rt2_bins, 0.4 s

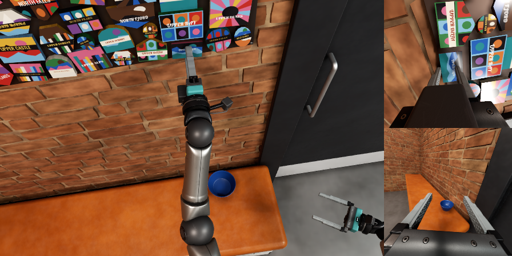R 385 -204 872, 53 84 -7, 84 -53 3, 80. L 719 186 1422, 100 -1 8, -8 -13 99, 36. Camera 154 179 2045, 48 3 -88, -12 -99 -11

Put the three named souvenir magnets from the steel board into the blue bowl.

0 128 128 128 128 128 128 0 128 129 126 128 128 128 141
